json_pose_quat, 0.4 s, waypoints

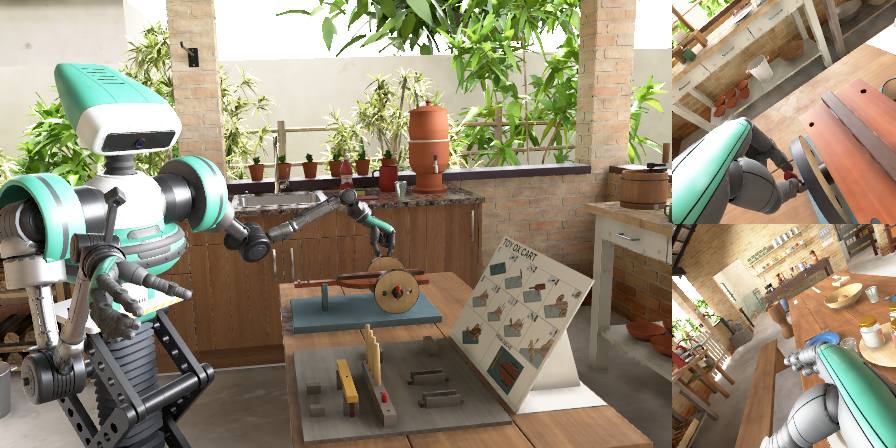R 523 -327 351, 91 23 -34, 27 -96 8, 96, tips 15 -12 123, 21 106 124, 4 106 125, -13 107 122, -28 104 102. L 294 740 144, 8 -7 -99, -78 -62 -1, 1, tips 16 -34 124, 17 -56 126, 7 -45 62, -10 -43 56, -22 -41 51. Base. Camera 1150 -837 603, -54 82 -19, 84 54 -4
{"right": {"position": [0.523, -0.327, 0.351], "rotation": [0.048, -0.809, -0.134, -0.571], "gripper": 0.096, "thumb": [0.015, -0.012, 0.123], "index": [0.021, 0.106, 0.124], "middle": [0.004, 0.106, 0.125], "ring": [-0.013, 0.107, 0.122], "little": [-0.028, 0.104, 0.102]}, "left": {"position": [0.294, 0.740, 0.144], "rotation": [0.016, 0.900, -0.434, 0.049], "gripper": 0.001, "thumb": [0.016, -0.034, 0.124], "index": [0.017, -0.056, 0.126], "middle": [0.007, -0.045, 0.062], "ring": [-0.010, -0.043, 0.056], "little": [-0.022, -0.041, 0.051]}, "base": [0.000, 0.000, 0.000]}

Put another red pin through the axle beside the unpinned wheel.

{"left": {"position": [0.294, 0.740, 0.134], "rotation": [0.022, 0.900, -0.433, 0.042], "gripper": 0.000, "thumb": [0.017, -0.043, 0.122], "index": [0.018, -0.046, 0.122], "little": [-0.021, -0.041, 0.051]}}
